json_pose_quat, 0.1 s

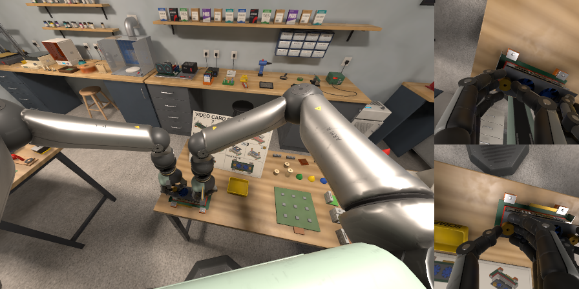R 425 -8 86, 1 4 -100, 7 100 4, 18, tips 0 -16 144, 23 11 144, 0 20 147, -23 11 144. L 474 119 86, 0 3 -100, -7 -100 -3, 18, tips 0 16 144, 23 -10 144, 0 -20 147, -23 -10 144. Base. Head -10 46. Camera 135 -15 700, 68 -12 -72, -17 -98 0
{"right": {"position": [0.425, -0.008, 0.086], "rotation": [0.003, 0.033, 0.999, 0.018], "gripper": 0.018, "thumb": [0.000, -0.016, 0.144], "index": [0.023, 0.011, 0.144], "middle": [0.000, 0.020, 0.147], "ring": [-0.023, 0.011, 0.144]}, "left": {"position": [0.474, 0.119, 0.086], "rotation": [0.017, -0.999, 0.033, -0.001], "gripper": 0.018, "thumb": [0.000, 0.016, 0.144], "index": [0.023, -0.010, 0.144], "middle": [0.000, -0.020, 0.147], "ring": [-0.023, -0.010, 0.144]}, "base": [0.000, 0.000, 0.000], "head": [-0.174, 0.804]}

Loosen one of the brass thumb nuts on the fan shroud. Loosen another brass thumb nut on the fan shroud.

{"right": {"position": [0.426, -0.007, 0.086], "rotation": [-0.002, -0.210, 0.978, 0.019], "gripper": 0.003, "thumb": [0.000, -0.006, 0.140], "index": [0.023, 0.010, 0.144], "middle": [0.000, 0.008, 0.143], "ring": [-0.023, 0.010, 0.144]}, "left": {"position": [0.475, 0.120, 0.086], "rotation": [0.017, -0.978, -0.210, 0.003], "gripper": 0.004, "thumb": [0.000, 0.007, 0.141], "index": [0.023, -0.010, 0.145], "middle": [0.000, -0.009, 0.144], "ring": [-0.023, -0.010, 0.145]}}
